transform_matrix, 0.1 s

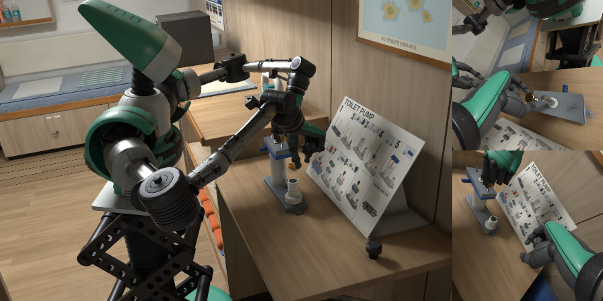R 490 -142 1043, 0 -1 -100, 65 76 -1, 10, tips 15 29 124, 15 65 125, 7 43 74, -10 40 66, -22 39 59. L 442 92 1011, -1 0 -100, 58 82 0, 10, tips 15 -30 124, 16 -65 125, 7 -45 63, -10 -43 56, -22 -42 51. Base. Camera 434 -1132 1550, -13 90 -42, 99 9 -10
right matrix: -0.763 0.646 -0.002 0.490 0.646 0.763 -0.005 -0.142 -0.002 -0.006 -1.000 1.043; gripper: 0.010; thumb: 0.015 0.029 0.124; index: 0.015 0.065 0.125; middle: 0.007 0.043 0.074; ring: -0.010 0.040 0.066; little: -0.022 0.039 0.059
left matrix: -0.816 0.578 -0.007 0.442 0.578 0.816 0.002 0.092 0.007 -0.002 -1.000 1.011; gripper: 0.010; thumb: 0.015 -0.030 0.124; index: 0.016 -0.065 0.125; middle: 0.007 -0.045 0.063; ring: -0.010 -0.043 0.056; little: -0.022 -0.042 0.051
base: 0.000 0.000 0.000

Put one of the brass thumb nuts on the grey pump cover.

right matrix: -0.763 0.646 -0.002 0.490 0.646 0.763 -0.006 -0.142 -0.002 -0.006 -1.000 1.043; middle: 0.006 0.044 0.074
left matrix: -0.816 0.578 -0.015 0.442 0.578 0.816 0.001 0.093 0.013 -0.008 -1.000 1.006; gripper: 0.000; thumb: 0.016 -0.043 0.120; index: 0.017 -0.052 0.121; little: -0.021 -0.041 0.051
